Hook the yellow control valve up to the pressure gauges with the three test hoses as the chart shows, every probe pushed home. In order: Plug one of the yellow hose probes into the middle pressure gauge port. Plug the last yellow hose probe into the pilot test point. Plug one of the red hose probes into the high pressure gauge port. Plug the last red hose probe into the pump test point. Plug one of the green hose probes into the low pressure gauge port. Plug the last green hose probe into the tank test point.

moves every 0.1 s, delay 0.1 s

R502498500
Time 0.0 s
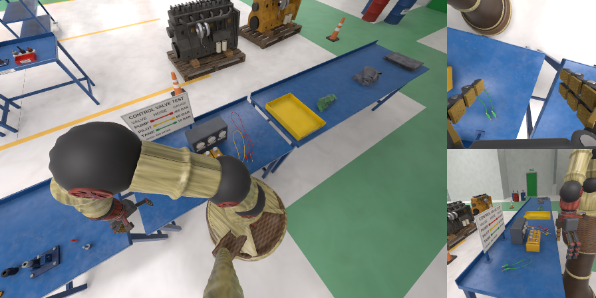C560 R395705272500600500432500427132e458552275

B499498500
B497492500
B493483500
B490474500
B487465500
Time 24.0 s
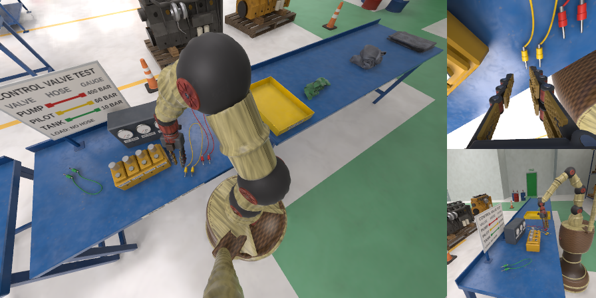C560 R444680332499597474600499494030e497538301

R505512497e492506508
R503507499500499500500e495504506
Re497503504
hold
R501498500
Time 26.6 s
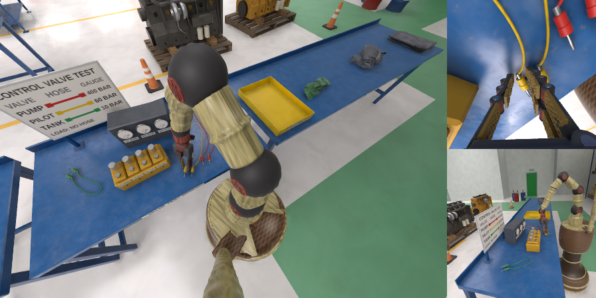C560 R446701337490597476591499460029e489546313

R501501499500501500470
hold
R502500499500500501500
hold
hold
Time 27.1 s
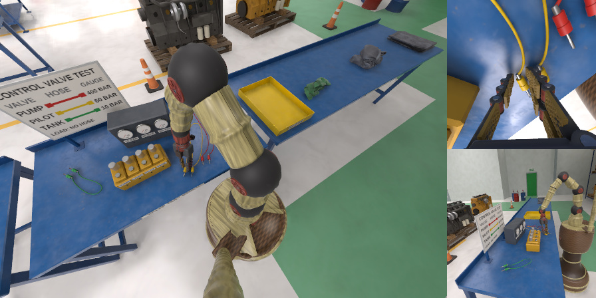C560 R446701337490597476591500459028e490546313

hold
hold
R501501499
hold
hold
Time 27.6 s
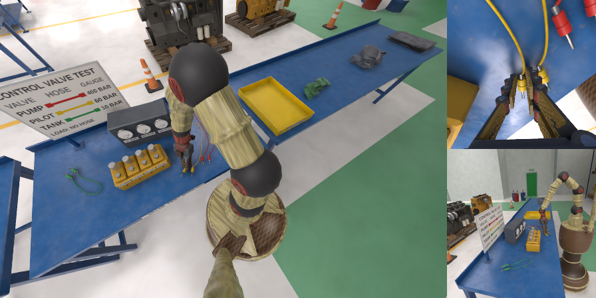C560 R446701337490597476591500459015e490546313

hold
R501498499
R501494499
R501486499
R501478499
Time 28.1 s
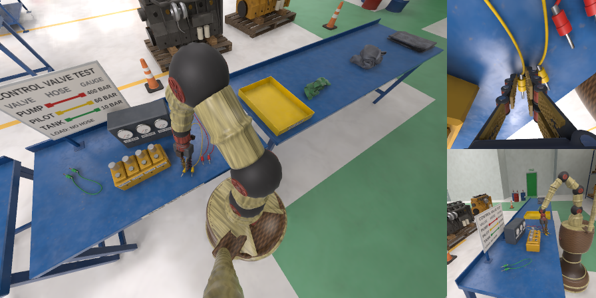C560 R446701337490597476591500459015e491545312

R502474499
R502474499
R501479499
R501487499
R501493500
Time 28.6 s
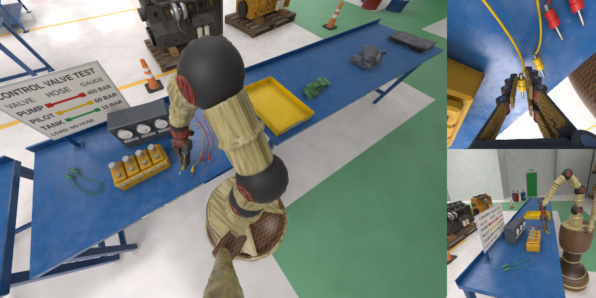C560 R446689336489597476591500459015e497539305

hold
hold
hold
R501495500
R501491502500502500500
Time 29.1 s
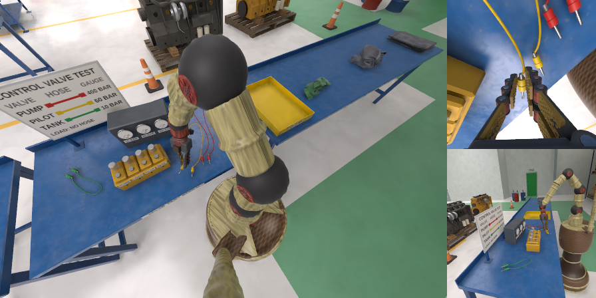C560 R446688336490597476591500459015e497539305

R500487509500507499500
R498485515501512499500
R495486522502516499500
R493489524502518499500
R492492525501519498500
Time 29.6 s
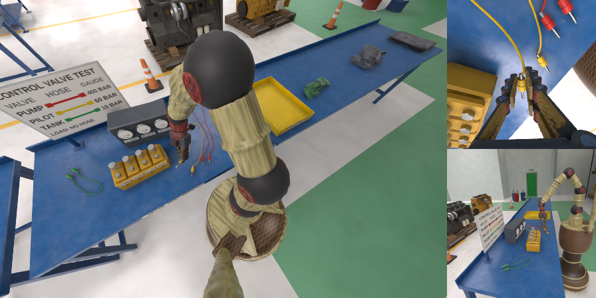C560 R445682343487597480582499443015e499538303

R490493524502520498500
R488493524502520498500
R488494522502520498500
R488496522502519498500
R488496523502519498500
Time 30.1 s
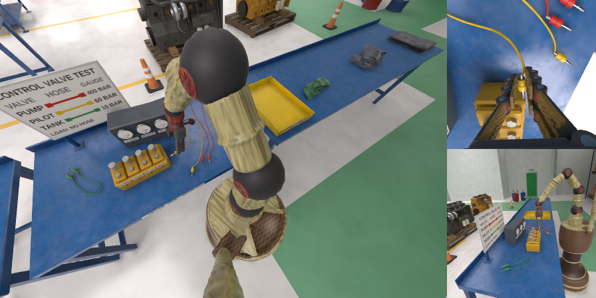C560 R439680355485598487557498418015e497538307

R488497523501519498500
R488498522501520498500
R489499521501520498500
R489498519502519497500
R488498517501519497500
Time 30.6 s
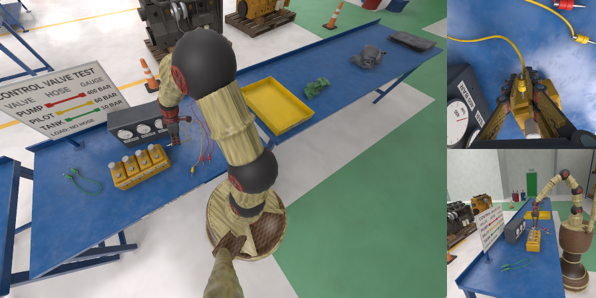C560 R432679368486599494522497403015e492541312

R487499516501519497500
R486500516501519497500
R484499516501519497500
R479499515500519496500
R474499512500519496500
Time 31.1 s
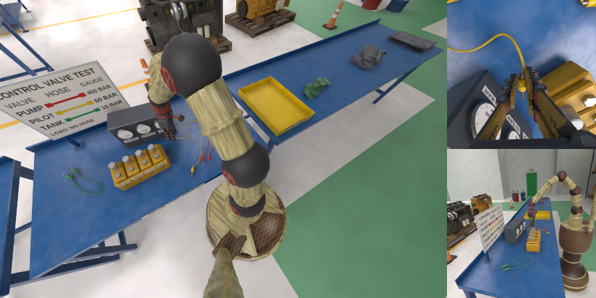C560 R423679376491600499488498401015e485544317

R468500506500520497500
R463500498500520498500
R461500491499519500500
R461500486500519501500
R466501485500520501500
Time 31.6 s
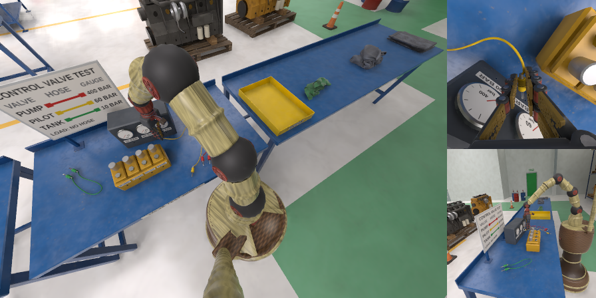C560 R407680376495600500458498409015e476549319

R471501486501520501500
R479501488501519502500
R485501490502519503500
R491501492502520502500
R494501493502520502500
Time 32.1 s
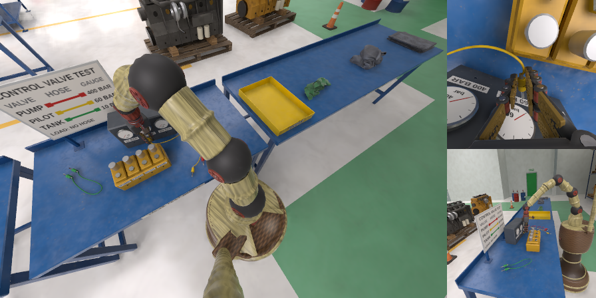C560 R394682369493600505427499432015e468552316

R497502495502519501500
R500504496503519501500
R502506497503518501500
R502508498503516501500
R503509499502512500500
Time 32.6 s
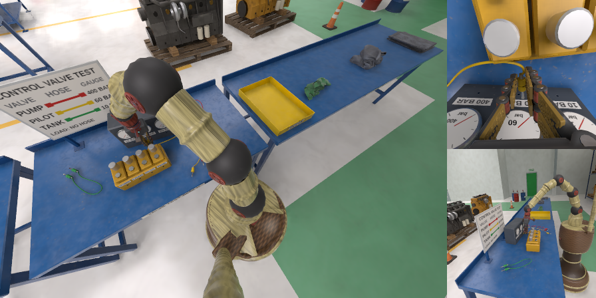C560 R393685368494599511409499459015e467552314

R503509499501508500500
R503508500
R502505500
R502503500500501500500
hold
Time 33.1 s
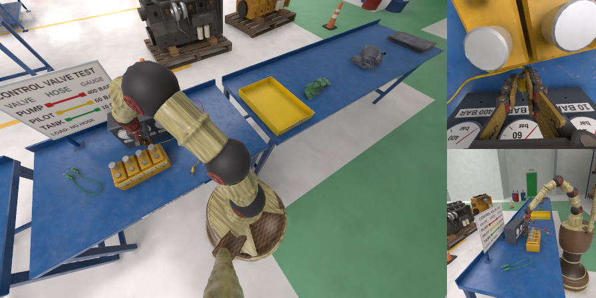C560 R393689367495599513406500466015e465554314

hold
hold
R501501501503500501500
R501503502506499502500
R501504502507499503500
R500502503506499503500
